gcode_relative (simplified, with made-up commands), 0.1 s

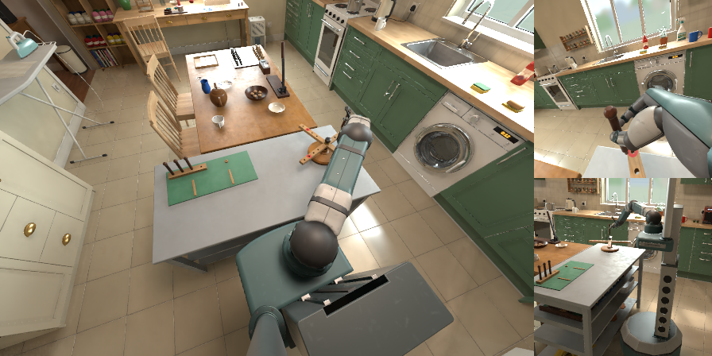R 632 -625 211, 82 -10 -57, -14 -99 -3, 4, tips 16 33 124, 16 59 125, 7 45 63. Base. Head -22 57. Camera 5 146 907, 50 -21 -84, -38 -93 0

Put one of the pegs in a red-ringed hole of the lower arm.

G91 G1 X-0.8 Y-4.3 Z-4.0 A0.0 B0.0 C0.0 S0.2
